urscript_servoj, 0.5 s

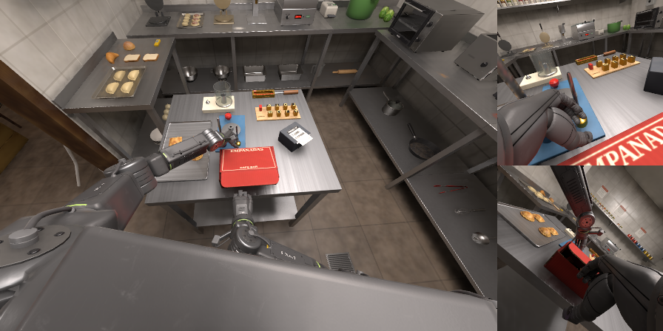R joints 6 13 -77 116 -40 -79 64, 310 79 119, 30 8 -95, 92 22 31, 51, tips 12 7 105, 18 71 105, 3 71 105, -10 71 102, -23 73 92. L joints 44 31 -66 65 38 -27 68, 637 156 70, 12 -48 -87, -97 -24 0, 21, tips 12 -22 105, 18 -56 106, 3 -56 105, -11 -57 102, -23 -58 92. Torso joints 934. Base. Head 9 58. Camera 122 12 710, 53 9 -85, 16 -99 0
servoj([0.1045, 0.2281, -1.3362, 2.0258, -0.7060, -1.3793, 1.1123]) # right
rq_move(92) # right
set_thumb([0.012, 0.007, 0.105]) # right
set_index([0.018, 0.071, 0.105]) # right
set_middle([0.003, 0.071, 0.105]) # right
set_ring([-0.010, 0.071, 0.102]) # right
set_little([-0.023, 0.073, 0.092]) # right
servoj([0.7734, 0.5431, -1.1561, 1.1295, 0.6636, -0.4748, 1.1804]) # left
rq_move(188) # left
set_thumb([0.012, -0.022, 0.105]) # left
set_index([0.018, -0.056, 0.106]) # left
set_middle([0.003, -0.056, 0.105]) # left
set_ring([-0.011, -0.057, 0.102]) # left
set_little([-0.023, -0.058, 0.092]) # left
set_torso([0.934])
set_base([0.000, 0.000, 0.0000])
set_head([0.1624, 1.0070])

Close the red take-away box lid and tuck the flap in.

servoj([0.0867, 0.1800, -1.2352, 1.9654, -0.6431, -1.3185, 1.0376]) # right
rq_move(93) # right
set_index([0.018, 0.071, 0.106]) # right
set_ring([-0.010, 0.072, 0.102]) # right
set_little([-0.023, 0.073, 0.091]) # right
servoj([0.7740, 0.5418, -1.1563, 1.1277, 0.6641, -0.4744, 1.1797]) # left
rq_move(187) # left
set_ring([-0.011, -0.056, 0.102]) # left
set_base([0.000, 0.000, 0.0001])
